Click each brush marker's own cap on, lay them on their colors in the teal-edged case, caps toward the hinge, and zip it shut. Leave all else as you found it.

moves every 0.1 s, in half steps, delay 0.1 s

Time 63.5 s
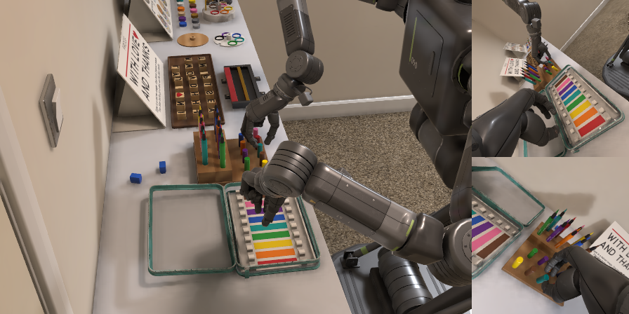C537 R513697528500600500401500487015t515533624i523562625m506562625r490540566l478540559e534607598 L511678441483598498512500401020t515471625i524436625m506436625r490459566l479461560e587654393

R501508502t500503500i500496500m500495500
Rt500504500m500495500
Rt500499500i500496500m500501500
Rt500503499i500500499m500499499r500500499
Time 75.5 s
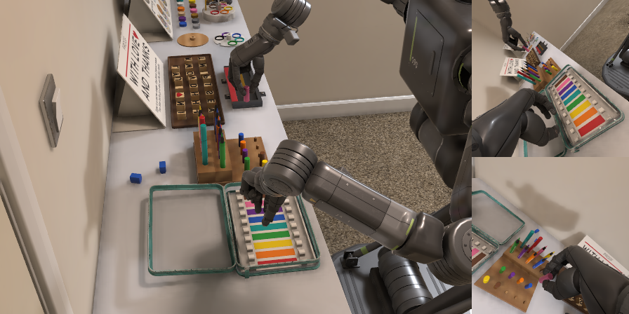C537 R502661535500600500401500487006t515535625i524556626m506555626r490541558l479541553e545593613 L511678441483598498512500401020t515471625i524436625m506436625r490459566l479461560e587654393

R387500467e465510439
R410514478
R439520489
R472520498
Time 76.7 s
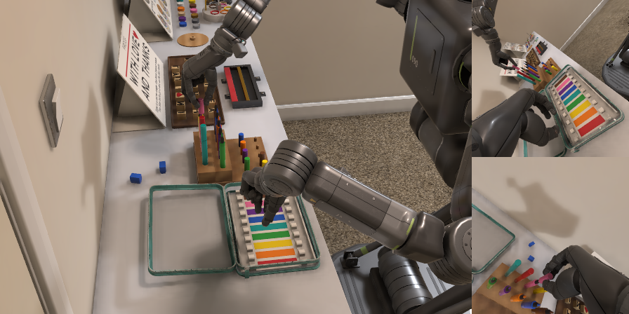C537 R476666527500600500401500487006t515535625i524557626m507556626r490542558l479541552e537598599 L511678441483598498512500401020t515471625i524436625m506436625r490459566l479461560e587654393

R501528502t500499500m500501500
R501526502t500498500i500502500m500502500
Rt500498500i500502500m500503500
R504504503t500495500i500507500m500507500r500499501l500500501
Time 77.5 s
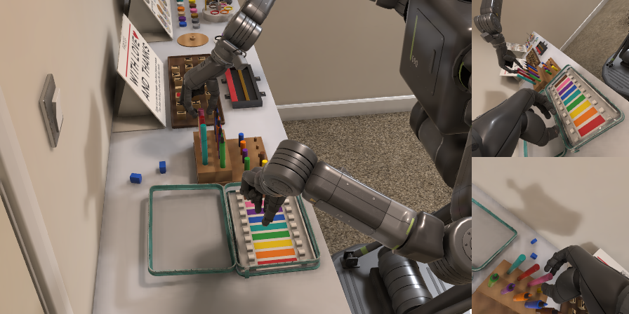C537 R476672527500600500401500487020t515529624i524564625m507564625r490542561l478540556e536601599 L511678441483598498512500401020t515471625i524436625m506436625r490459566l479461560e587654393

R503456501
R528446494r500500502l500500502
R568464481
R601486470r500499501e508474503
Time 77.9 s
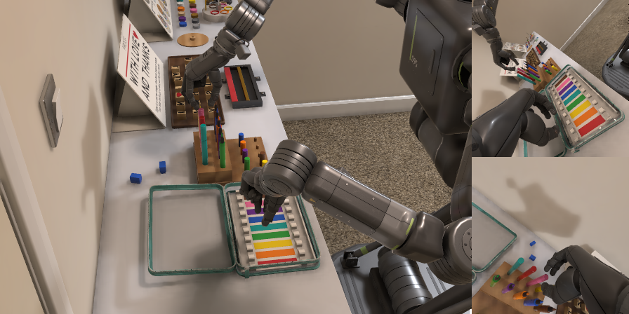C537 R479665526500600500401500487020t515529624i524564626m507564625r490542564l478540558e537598599 L511678441483598498512500401020t515471625i524436625m506436625r490459566l479461560e587654393

R614498466r500499501l501499501e505476496
R614510464e498484481
R607526465r500499501
R592550461
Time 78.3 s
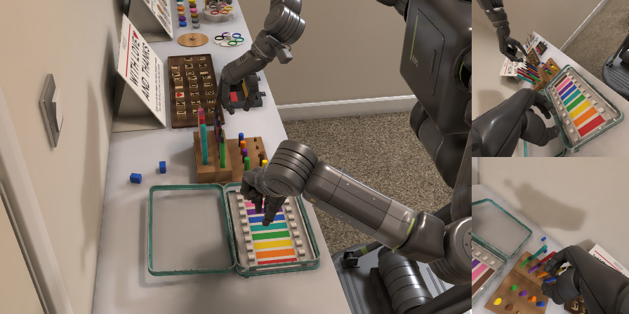C537 R499665520499600500401499487020t515529624i524564626m507564625r490541565l479539559e537594598 L511678441483598498512500401020t515471625i524436625m506436625r490459566l479461560e587654393

R567578460
R545596464t500501500
R528596474
R516586486
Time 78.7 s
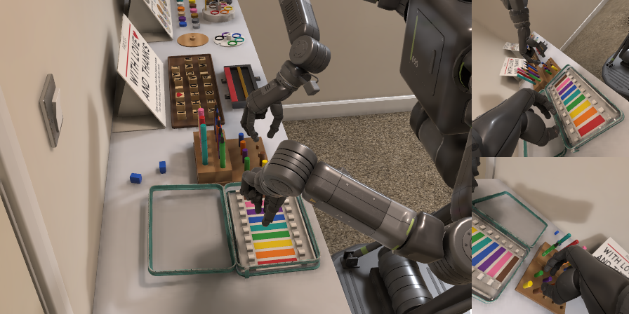C537 R514682511500600500401500487020t515530624i524564626m507564625r490540566l479539560e533601588 L511678441483598498512500401020t515471625i524436625m506436625r490459566l479461560e587654393

R507572497
R504560500t500504500i500493499m500496500
R504550503
R504536503i500494499m500495500
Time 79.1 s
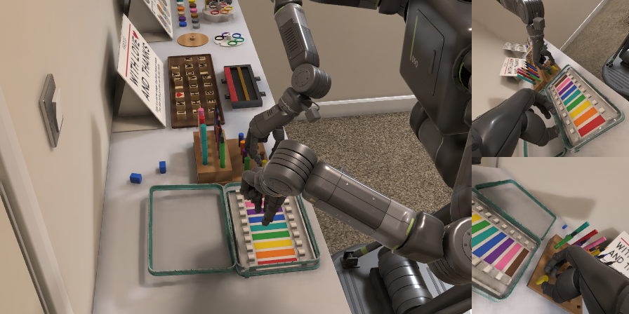C537 R515697509500600500401500487014t515532624i524560625m507562625r490540566l479539560e530612583 L511678441483598498512500401020t515471625i524436625m506436625r490459566l479461560e587654393

R501516502t500503500i500495500m500495500
Rt500503500m500495500
R501498502t500498500i499496500m499500500
Rt500502499i499499499m500499499
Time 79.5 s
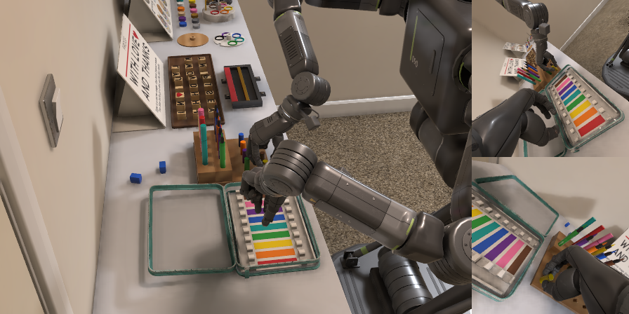C537 R515700509500600500401500487008t515534624i524555626m507557626r490540566l479539560e530615582 L511678441483598498512500401020t515471625i524436625m506436625r490459566l479461560e587654393

R502494504t500507498i499498499m500497498r500500498l500500498
R502474504t500506498i500499499m500498499r500500497
R501446502t500505499r500500497l500500497
R499416507t500504499r500500497
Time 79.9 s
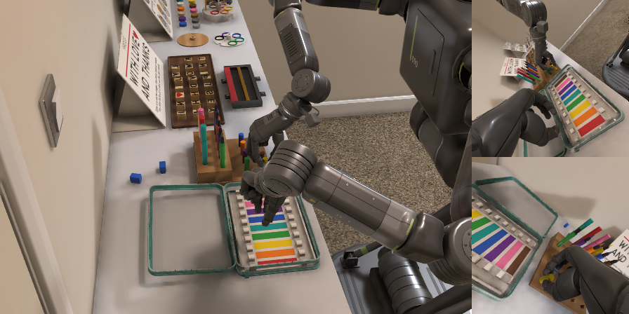C537 R515697510500600500401500487007t515535624i524555625m506558625r490540564l479539558e530614583 L511678441483598498512500401020t515471625i524436625m506436625r490459566l479461560e587654393

R497396517m500497499l501501498e515424528
R485388543r500501498l500501498
R476392566
R466398582t500505499i499498500r500501498l500501498
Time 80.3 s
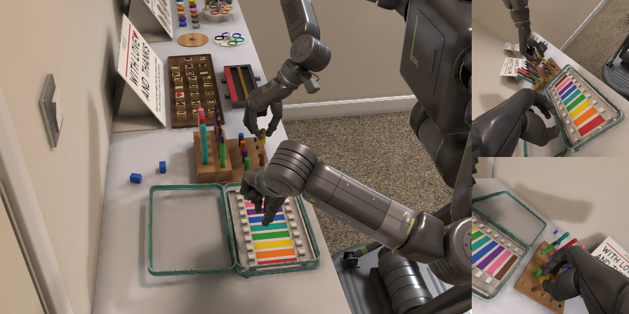C537 R513677515500600500401500487007t515535624i524555625m506558625r490541561l479540555e533600590 L511678441483598498512500401020t515471625i524436625m506436625r490459566l479461560e587654393

R453404584
R424432569t501506499i499497499m500496499r499501498
R395462554l500500499
R377486540e501508506
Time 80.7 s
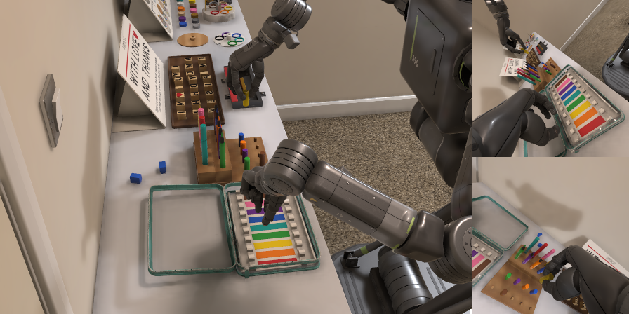C537 R501661530500600500401500487006t515535624i524555625m507557625r490542559l479541553e543591608 L511678441483598498512500401020t515471625i524436625m506436625r490459566l479461560e587654393

R377500534r500501499
R397512522
R431522513
R467516505
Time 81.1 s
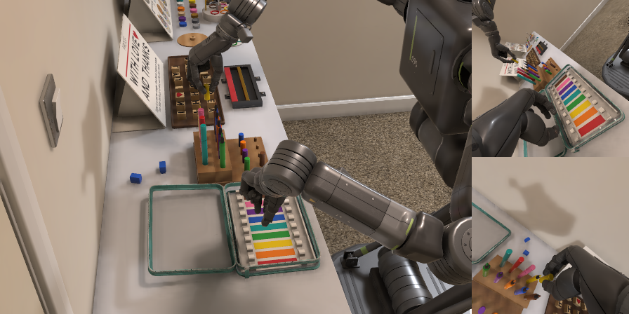C537 R477661536501600500401501487006t515535624i524555625m507557626r490543558l478541553e541594607 L511678441483598498512500401020t515471625i524436625m506436625r490459566l479461560e587654393

hold
hold
hold
hold
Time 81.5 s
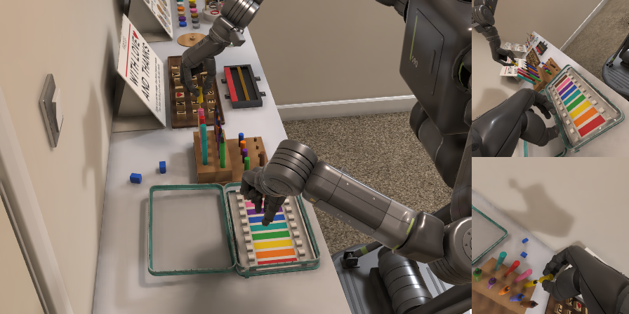C537 R475663536500600500401500487006t515535624i524555625m507557626r490543558l478541553e540596606 L511678441483598498512500401020t515471625i524436625m506436625r490459566l479461560e587654393

R500512500
R500524500t500505499i500498500
R503530501t500502500i500499500m500499500
R503526501t500499500i500501500m500501500
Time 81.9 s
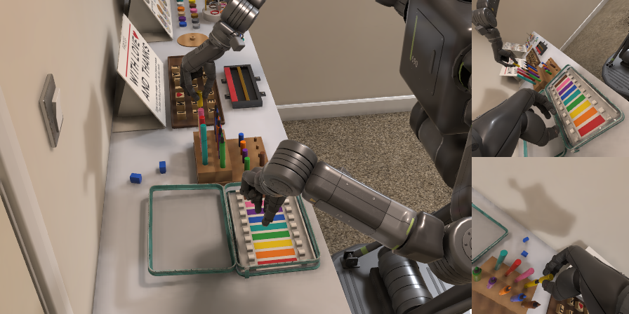C537 R475666536500600500401500487007t515535625i524555626m507557626r490543558l478541553e539598605 L511678441483598498512500401020t515471625i524436625m506436625r490459566l479461560e587654393

R503528501t500499500m500501500
R503526501t500498500i500502500m500502500
R501516502t500498500i500503500m500503500
Rt500495500i500507500m500506500r500499501l500500501
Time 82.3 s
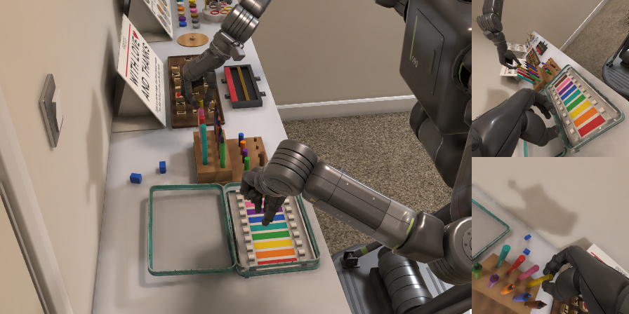C537 R475672536500600500401500487011t515533625i524557625m507559626r490543558l478541553e538601605 L511678441483598498512500401020t515471625i524436625m506436625r490459566l479461560e587654393

Rt500497500m500504500r500500502
R503498501r500497504l500500502
Rr500497504l501498504
R504482500r500498504
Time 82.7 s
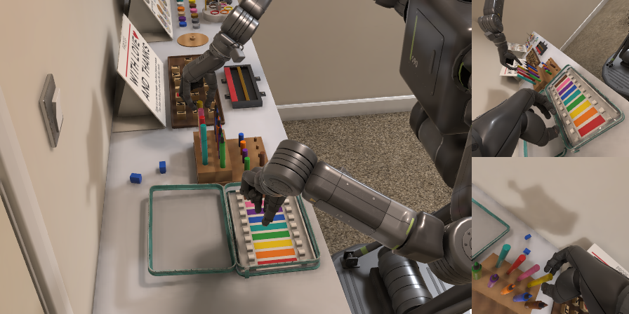C537 R475672536500600500401500487019t515529625i524563625m507564626r490540561l478541554e538601605 L511678441483598498512500401020t515471625i524436625m506436625r490459566l479461560e587654393

R506452499l501499504
R532442487r500500502l500500502
R574464465l500500502e508468498
R606492448r500501501e501476488
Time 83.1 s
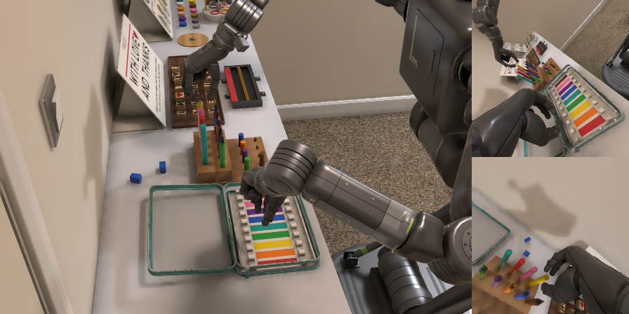C537 R479665534500600500401500487020t515529625i524563625m507564626r490539564l479539559e539598606 L511678441483598498512500401020t515471625i524436625m506436625r490459566l479461560e587654393

R618508440r500501501e494480472
R601532437r500501501
R575568438
R544594444
